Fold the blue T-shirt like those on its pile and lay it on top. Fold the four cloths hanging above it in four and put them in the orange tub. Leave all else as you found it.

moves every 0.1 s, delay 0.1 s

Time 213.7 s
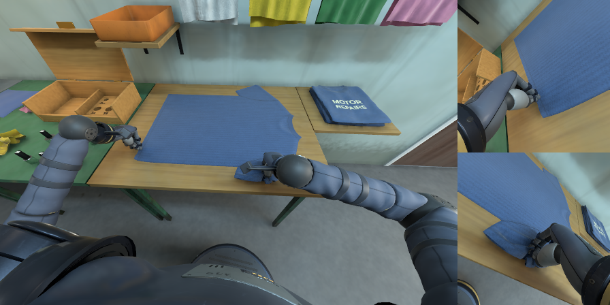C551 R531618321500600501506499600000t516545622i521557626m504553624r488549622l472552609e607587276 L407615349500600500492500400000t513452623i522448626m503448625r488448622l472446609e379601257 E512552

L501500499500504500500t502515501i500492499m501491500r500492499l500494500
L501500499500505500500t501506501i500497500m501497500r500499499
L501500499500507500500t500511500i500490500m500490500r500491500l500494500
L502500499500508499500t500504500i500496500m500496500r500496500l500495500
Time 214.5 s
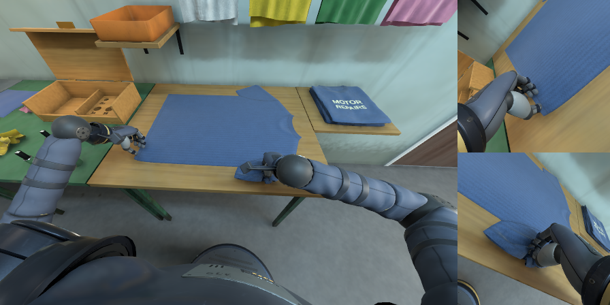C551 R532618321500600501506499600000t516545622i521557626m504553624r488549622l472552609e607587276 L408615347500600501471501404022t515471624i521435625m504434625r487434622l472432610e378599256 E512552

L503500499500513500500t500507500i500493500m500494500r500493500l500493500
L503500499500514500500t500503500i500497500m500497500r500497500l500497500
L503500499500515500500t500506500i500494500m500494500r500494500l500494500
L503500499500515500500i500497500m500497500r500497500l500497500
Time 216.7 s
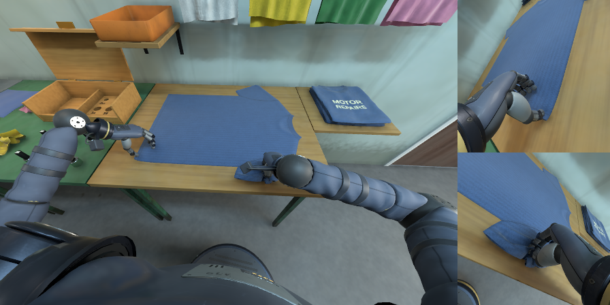C551 R531618321500600501506499600000t516545622i521557626m504553624r488549622l472552609e607587276 L414616348501600502425502434049t515486624i521421625m504421625r487420622l472419610e376595261 E512552

L501506500
L500505500
L500504501
L500504501
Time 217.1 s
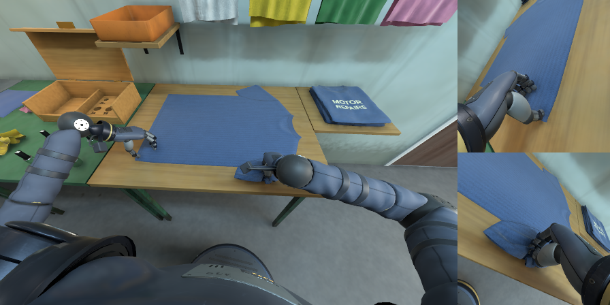C551 R532618321500600501506499600000t516545622i521557626m504553624r488549622l472552609e607587276 L414618348502600502425502434050t515486624i521421625m504421625r487420622l472419610e377596261 E512552

hold
L500504500
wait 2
L501504501r500503500l500502500
L502504502t500491500i499504500m500502500r500506500l500506500
L502504502t502478497i499511499m500506499
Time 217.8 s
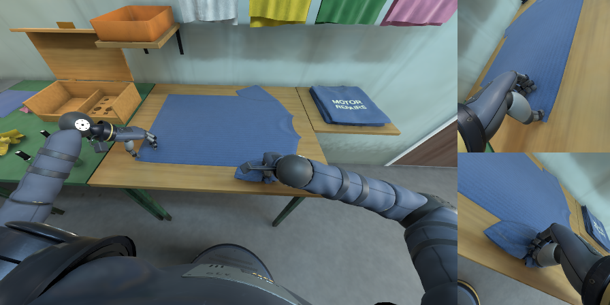C551 R531618321500600501506499600000t516545622i521557626m505553624r488549622l472552609e607587276 L414618348501600502425502434050t515486624i521422625m504421625r487423622l472421610e376596261 E512552

L502504503t503463491i499518497m500510498
L502504503t504460485i500522495m501513497r500504500l500504500
L502503503t502476490m500511498r500507500l500507500
L502502502t500496499i500508498m500508499r500509500l500509500
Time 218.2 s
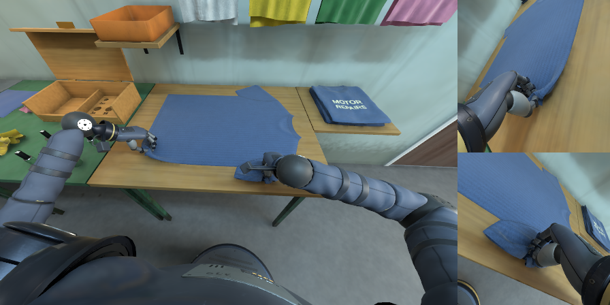C551 R531618321500600501506499600000t516545622i521557626m505553624r488549622l472552609e607587276 L415619349502600502425502434001t517451616i521438623m504433623r487428622l472426610e377596262 E512552

L502501502t500502503i499506499m500504501r500508500l501507499
L502501502t499507504i499503500m500500501r500503500l501503500
L502502502t499515506i500498501m500497502r500499500l500499500
L502502503t499518506i500494502m500496502r500497500l500497500
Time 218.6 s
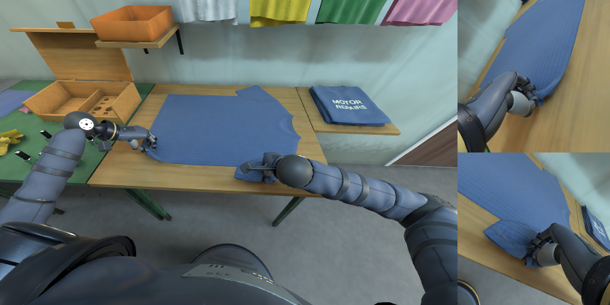C551 R531618321500600501506499600000t516545622i521557626m505553624r488549622l472552609e607587276 L416619349502600502425503434004t516458620i520441623m504437623r487435622l473434609e377596263 E512552

L502501503i501494502m500498502r500499500l500499500
L502502502t499511503i501495502
L502503502t499504502i500500501m500502501r500503500l500503500
L502503502t500495499i500502499m500501499r500506500l500505500
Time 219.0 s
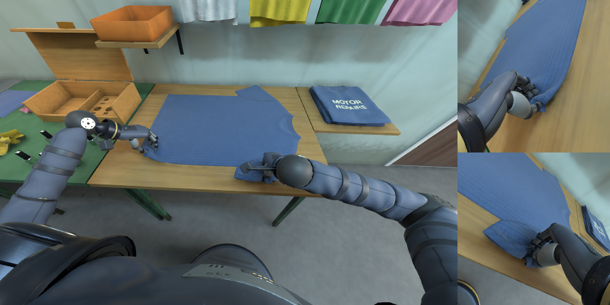C551 R531618321500600501506499600000t516545622i521557626m505553624r488549622l472552609e607587276 L417618350502600502425503434018t515469624i521435625m504436625r487434622l473433609e377596263 E512552

L501504502t501483495i499508497m500504498l500505500
L501504503t503472489i499514495m500507497r500504500l500504500
L502503503t504471486i499515495m500508497
L502501503t504474485i500515494m500507497r500501500
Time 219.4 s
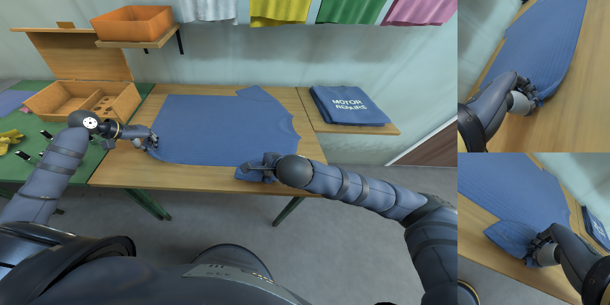C551 R531618321500600501506499600000t516545622i521557626m505553624r488549622l472552609e607587276 L418619351502600502425502434000t516455620i520442623m504441623r487440622l472438609e377596264 E512552

L503501502t504473484i500517493m500506498r500502500l500502500
L502501502t504472483i499518493m501506498
L502501502i498519492m501507498r500502500l500503500
Lt504473484r500502500
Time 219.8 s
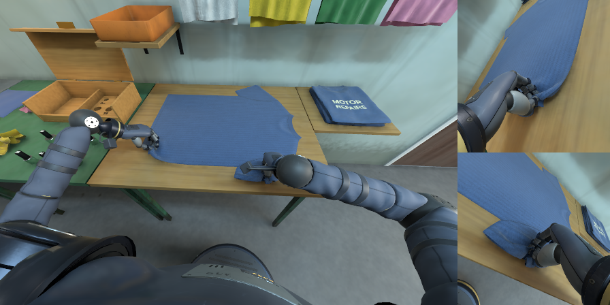C551 R531618321500600501506499600000t516545622i521557626m505553624r488549622l472552609e607587276 L419619352502600502425502434000t516453620i521441624m504444622r487442622l472440609e377596265 E512552

Lt504475485i499519493r500502500l500502500
Lt504473484i498520492r500502500l500502500
Lt504471482i498521491m500508497r500502500
Li498521491m500508497
Li498522491
Lt504471482m500508497r500501500l500501500
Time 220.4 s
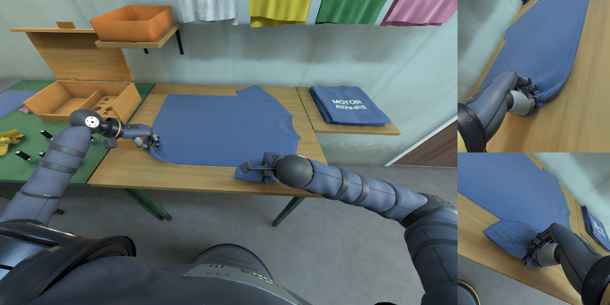C551 R531618321500600501506499600000t516545622i521557626m505553624r488549622l472552609e607587276 L419619352502600502425503434000t517453620i524442624m504444623r487445622l472443609e378596265 E512552

Lm501509496
Lt505470481i498522490m501509496r500501500
Lr500501500l501501500
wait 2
R501498502 L500499500
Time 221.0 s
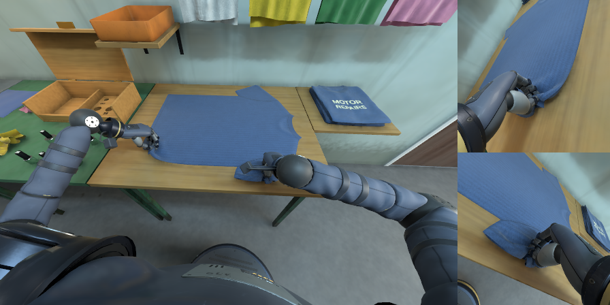C551 R531618321500600501506499600000t516545622i521557626m505553624r488549622l472552609e607587276 L419619352502600502425503434000t516453621i522442625m504444624r487447622l473445609e378596265 E512552

R501491504 L500496501
R500481507 L500490502
R500474509 L499486503
R500472511 L499485503i497523490
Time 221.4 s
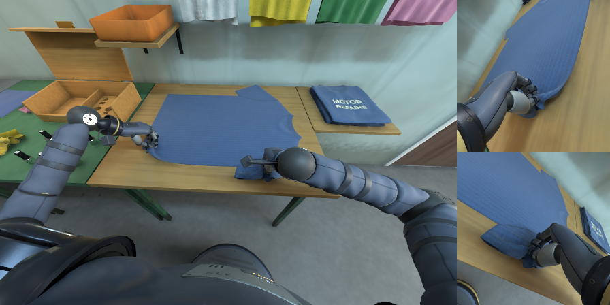C551 R532611323500600500507500600000t516545622i521558626m505553624r488549622l472552609e606584279 L419615352502600502425502434000t516453620i522442625m504444624r487447622l473445609e377594267 E512552

R500474513e497483512 L499486504
R501476515 L500486505m500510496r500501500
R502477518 L500487505t505469481l500501500
R501479520 L500489506
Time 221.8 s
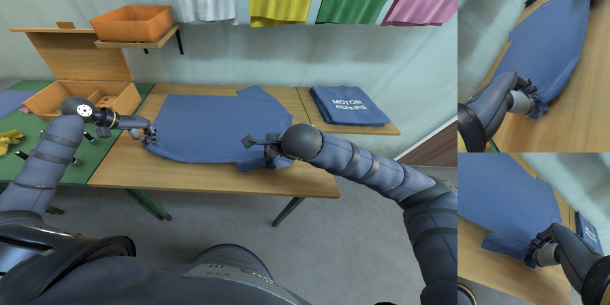C551 R532601329500600500507500600000t516545622i521558626m505553624r488549622l472552609e605577283 L418609354502600502425502434000t516453621i522442625m503445624r487448622l473445609e376591270 E512552

R501480522 L499490507i497523489r500501500
R501483524 L499491508t505468480i497524489m502510495l500501500
R502485525 L500491508
R502487526 L500492508
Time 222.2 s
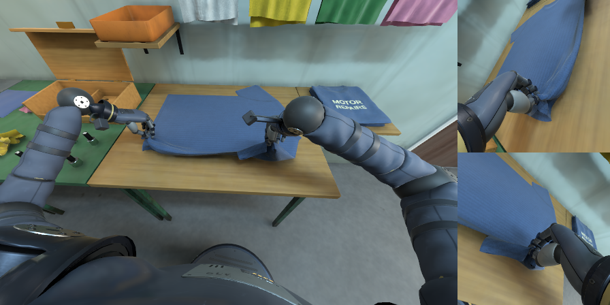C551 R532594338500600500507500600000t516545622i521558626m505553624r488549622l472552609e603574287 L418606357501600502425502434000t517452621i523442626m504445624r487448622l473446609e376589273 E512552

R502488526 L500493508
R501490527 L501494509
R502492528 L500496509
R502496529 L501498510
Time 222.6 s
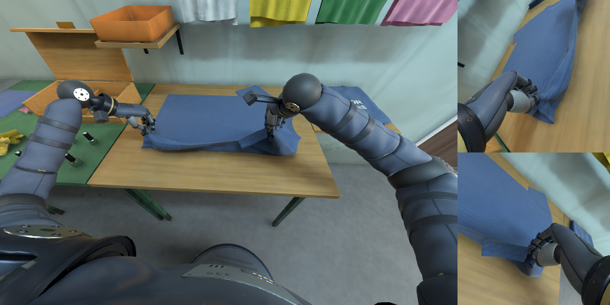C551 R533589352500600500507500600000t516545622i521558626m505553624r488549622l472552609e599569291 L418603361502600502425502434000t517452621i523442626m505445625r487449622l473447609e377587278 E512552

R502499529 L501499510
R502503528e493495506 L501500511
R502506528 L501501511
R502509528 L501502511
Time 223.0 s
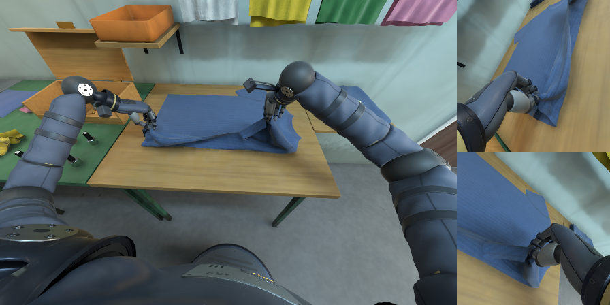C551 R534589363500600500507500600000t516545622i521558626m505553624r488549622l472552609e596567294 L419602366502600501425502434000t517452621i523442626m505445625r487449622l473447609e378587281 E512552

R501511527 L500503510
R502514525 L500504510
R501515523 L501504510
R502515520 L501504509
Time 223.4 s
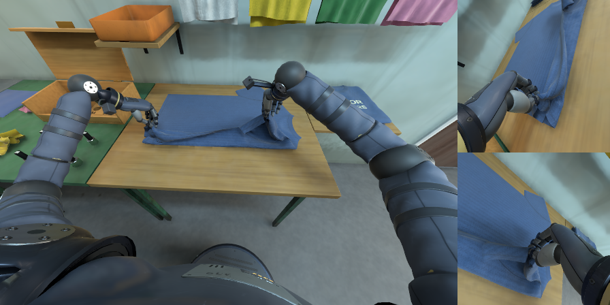C551 R535595375500600499506501600000t516545622i521558626m505553624r488549622l472552609e590568297 L419604371502600501425502434000t517452621i523442626m505445625r487449622l473447609e381587286 E512552

R501514518 L501504507
R501511513 L500503505
R500507508 L500502504
R501504504
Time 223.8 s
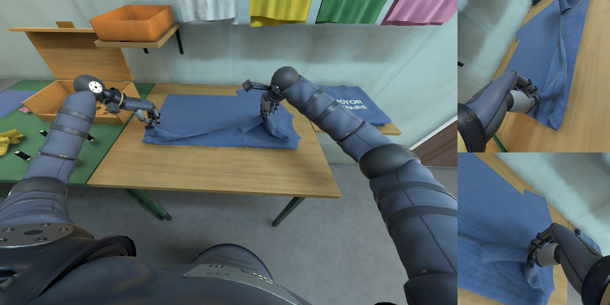C551 R535600381500600500507500600000t516545622i521558626m505553624r488549622l472552609e587569298 L419605373501600502425502434000t517452621i523442626m505445625r487449622l473447609e382588287 E512552

hold
hold
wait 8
R501499499 L501500499
R501499498 L502500499 B501500501
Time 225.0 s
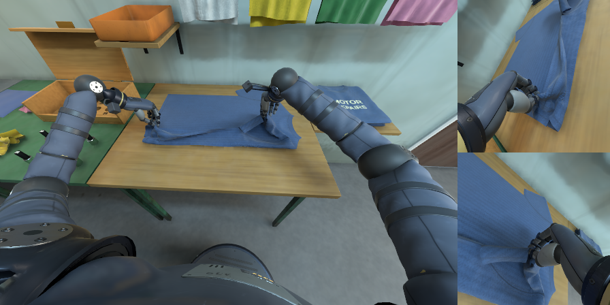C551 R535600382500600500507500600000t516545622i521558626m505553624r488549622l472552609e586570298 L419605373502600502425502434000t517452621i523442626m505445625r487449622l473447609e383588288 E512552

R501500496 L501500498 B503500503
R501501495 L500500496 B505500504
R501501495 L501500496500501500500 B506500505
R502500493500501500500 L502500495 B507500506
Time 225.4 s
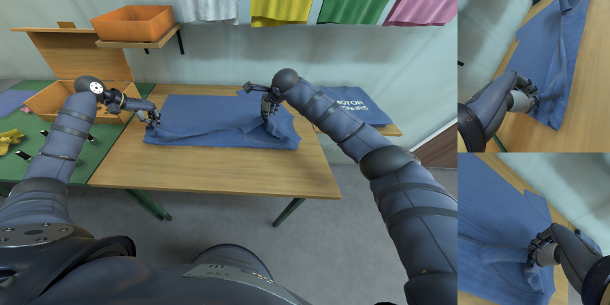C551 R536600380500600500507500600000t516545622i521558626m505553624r488549622l472552609e588570298 L419606372502600502425502434000t517452621i523442626m505445625r487449622l473447609e382588287 E512552

R503499491 L503500494499501500500 B507500507
R504499489500501500500 L504500494499501500500 B509500508
R505500488500501500500 L505500493500501500500 B510500509
R506501487e512499494 L506500493500502500500 B511500510
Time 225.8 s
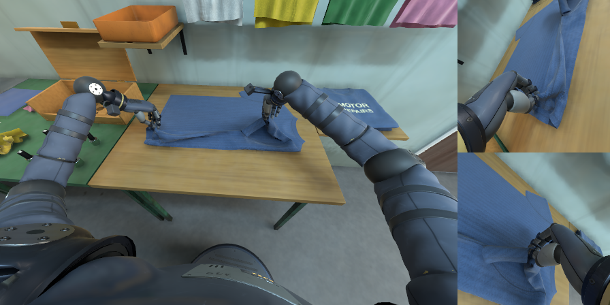C551 R537600377500600500508500600000t516545622i521558626m505553624r488549622l472552609e590571296 L421606370502600501424502435000t517452621i523442626m505445625r487449622l473447609e382588286 E512552

R507501486499502500500 L506500493500502500500 B512500510
R508499484 L507499492500502500500 B513500511
R509500483500502500500 L508500492500502500500 B514500512
R509500483500502500500 L508500491500502500500 B514500513
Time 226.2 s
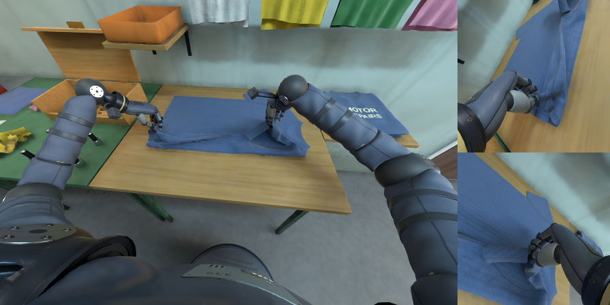C551 R540600370500600500510500599000t516545622i521558626m505553624r488549622l472552609e595571293 L423606367502600501422502437000t517452621i523442626m505445625r487449622l473447609e381589284 E512552

R509500482500502500500 L509500490500502500500 B515500513
R509500480499503500500 L509500490500502500500 B516500513
R509500480499503500500 L510500490500503500500 B516500514
R510500480500502500500 L510500490500503500500 B516500515
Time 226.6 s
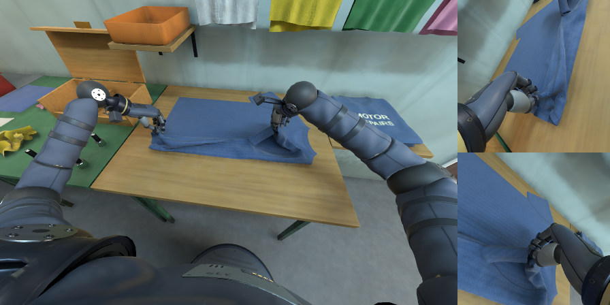C551 R544600361500600500515500599000t516545622i521558626m505553624r488549622l472552609e602573289 L427606362501600501420502440000t517452621i523442626m505445625r487449622l473447609e380589282 E512552

R510500479500502500500 L510499490500503500500 B517500515
R510500478499503500500 L510499489500503500500 B517500514
R510500478499503500500 L511501490 B517500515
R511500478500503500500 L511500490500502500500 B517500515
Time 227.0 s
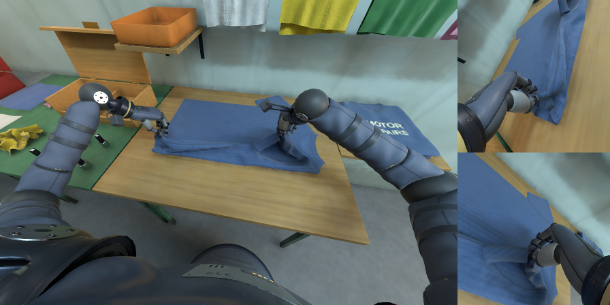C551 R548600353500600500518500598000t516545622i521558626m505553624r488549622l472552609e607574283 L431605358501600501418502443000t517452621i523442626m505445625r487449622l473447609e380590281 E512552

R510500478500503500500 L510499489500503499500 B517500515
R509500478499503500500 L510500489500504499500 B517500514
R509500478499502500500 L511500490500503500500 B516500514
R509500479500503500500e513497487 L511500490499503500500 B516500514
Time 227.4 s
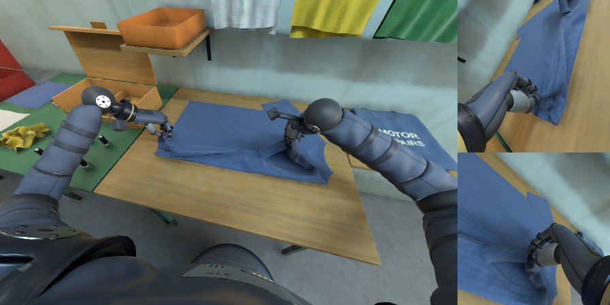C551 R552600344500600500522500598000t516545622i521558626m505553624r488549622l472552609e612575277 L436605354502600501416502447000t517452621i523442626m505445625r487449622l473447609e380591279 E512552

R509500479500503500500 L510500490499503500500 B515500514
R508499480500502500500 L509500490500503500500 B515500513
R508500480499502500500 L509500491 B514500512
R508500481499503500500 L509500492500502500500 B514500512
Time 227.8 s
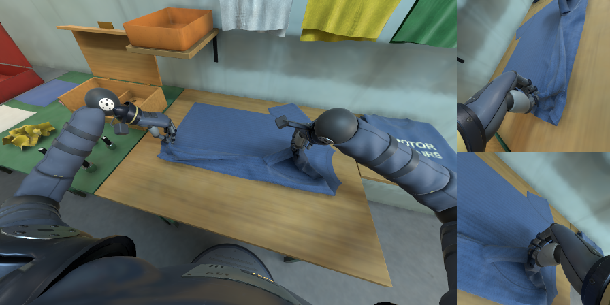C551 R556600334500600500526500597000t516545622i521558626m505553624r488549622l472552609e617574271 L440605349502600501413502450000t517452621i523442626m505445625r487449622l473447609e380591279 E512552

R507500482500503500500 L509500492500503500500 B513500511
R507500484500502500500 L508499493500503500500 B512500510
R507500485500502500500 L508500493500502500500 B510500509
R506500486500502500500 L507500494500502500500 B509500508
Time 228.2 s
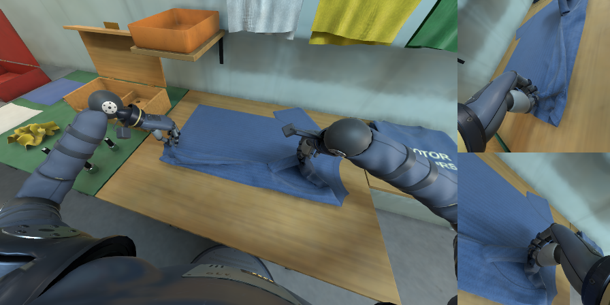C551 R559600327500600500530500596000t516545622i521558626m505553624r488549622l472552609e621574266 L444605346502600501411502454000t517452621i523442626m505445625r487449622l473447609e380592279 E512552

R505500487500502500500 L506500494 B509500507
R504500489 L506499495500502500500 B508500506
R504500491499501500500 L506500497 B506500505
R504499492499502500500 L505500497500501499500 B505500504
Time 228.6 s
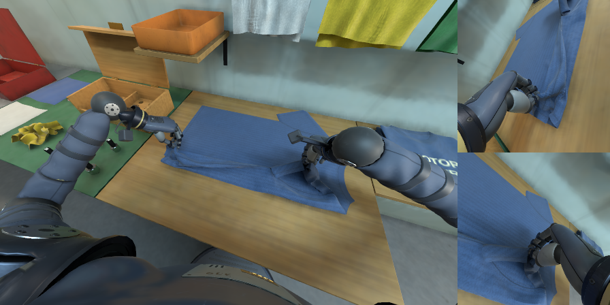C551 R562600321500600500532500595000t516545622i521558626m505553624r488549622l472552609e624574262 L447605343501600501410502456000t517452621i523442626m505445625r487449622l473447609e380592279 E512552

R503499493 L504499497500501499500 B504500503
R502500495 L503500499500501500500 B502500502
R502501497 L502500501
R502500498500501499500 L502499500500501500500
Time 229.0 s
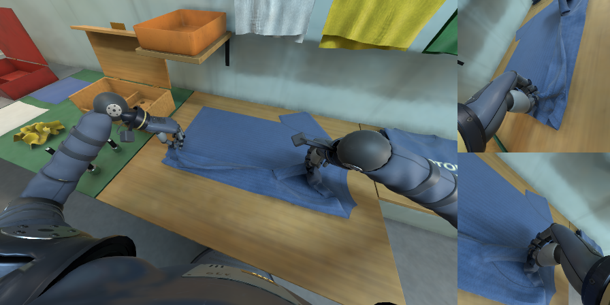C551 R563600318500600500534501594000t516545622i521558626m505553624r488549622l472552609e625574260 L449606343502600501410502457000t517452621i523442626m505445625r487449622l473447609e381593280 E512552

R502499498 L503499500
hold
hold
L499500500
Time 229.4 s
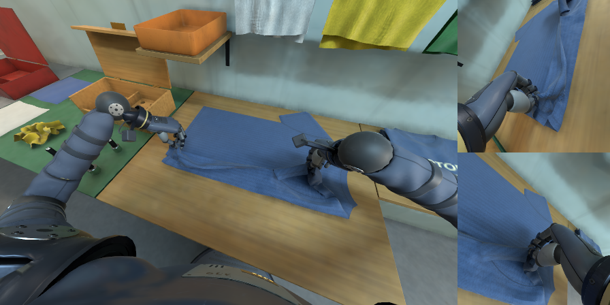C551 R563600318500600500535500594000t516545622i521558626m505553624r488549622l472552609e625574260 L450605343502600501409502458000t517452621i523442626m505445625r487449622l473447609e382593280 E512552

R500500500
hold
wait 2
R501501502497500501500 L500500502498500501500
R501502505495500502500 L499501504497500502500
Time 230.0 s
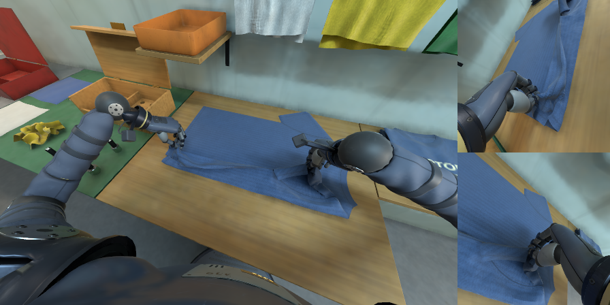C551 R564600318500600498535502594000t516545622i521558626m505553624r488549622l472552609e625574260 L450605343501600500409501458000t517452621i523442626m505445625r487449622l473447609e382593281 E512552

R502503508492500503500 L499502507495500502500
R503505509489500504500 L499502509493500503500
R504506510488500505500 L498503510492500503500
R504507510488500505500 L498504509492500504500
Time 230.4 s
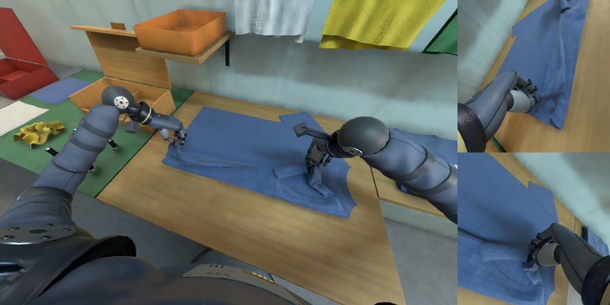C551 R564602321495599485534515593000t516545622i521558626m505553624r488549622l472552609e624574262 L449606346498600492409494458000t517452621i523442626m505445625r487449622l473447609e384592285 E512552

R503507510488500505500 L498504509492500504500
R503507510488500504500l500499500 L498504509492500503500
R503508509488500504500 L498505509492500503500
R503509508488500504500 L498505510492500504500
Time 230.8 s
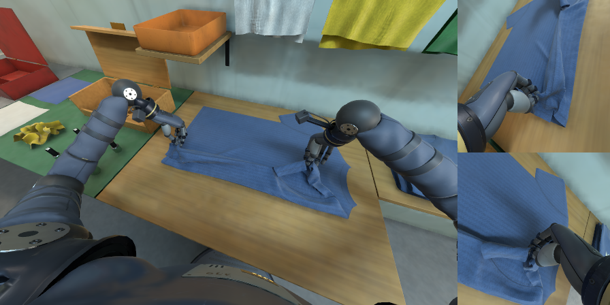C551 R565605324488594467532535588000t516545622i521558626m505553624r488549622l472551610e621574266 L448608349493598479410485460000t517452621i523442626m505445625r487449622l473447609e388591292 E512552

R503510508488500505500 L499505510492500503500
R503510508488500505500e495495510 L499506509492500503500
R503511508488500504500e496491510 L498508508492500503500
R504510508489500504500e494495511 L498508508492500503500e508493513
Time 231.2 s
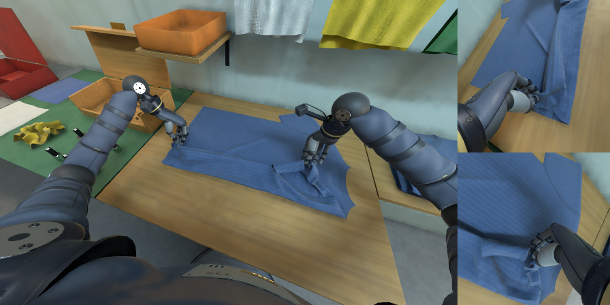C551 R566609327482585451529552580000t516545622i521558626m505553624r488549622l472551609e618574270 L447611353488594467411475462000t517452621i523442626m505444625r487449622l473447609e393590299 E512552

R503510507490500504500e492501510 L499508508492500503500e506491512
R502510505491500503500e492502509 L499507507493500503500e506492511
R501508504493500502500e494500507 L499505505495500502500e504493508
R501505502495500502500e497497505 L499504503497500501500e501495505
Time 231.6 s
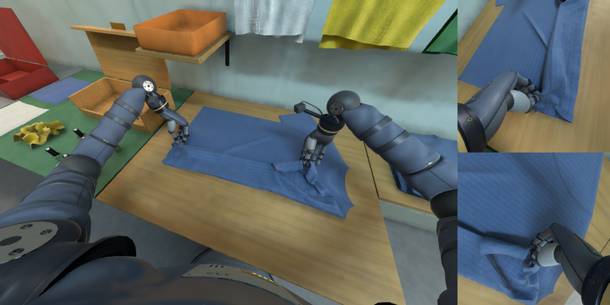C551 R567614330477575438526566570000t516546622i521558626m505553624r488549622l472551609e615573275 L446614356484588456412467466000t517452621i523442626m505444625r487449622l473447609e397586305 E512552

R501502501
hold
hold
hold
hold
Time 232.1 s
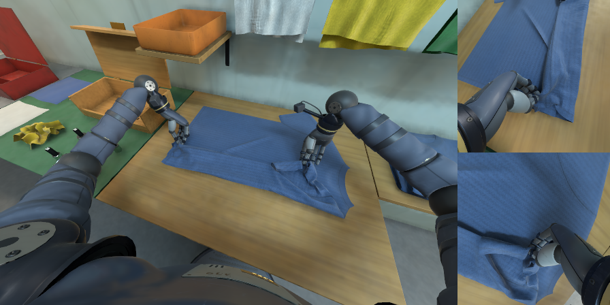C551 R568614330477573436525568569000t516546622i521558626m505553624r488549622l472551609e615573276 L446614356484588455412466466000t517452621i523442626m505444625r487449622l473447609e397586305 E512552

E493502
E474505
E452509
E442511
E453510
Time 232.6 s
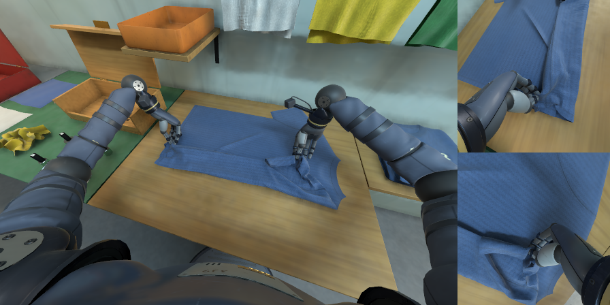C552 R559614336482573435519568571000t516546622i521558626m505553624r488549622l472551609e611572286 L436614352488588454415466458000t517452621i523442626m505444625r487449622l473447609e391585296 E507552

hold
hold
hold
hold
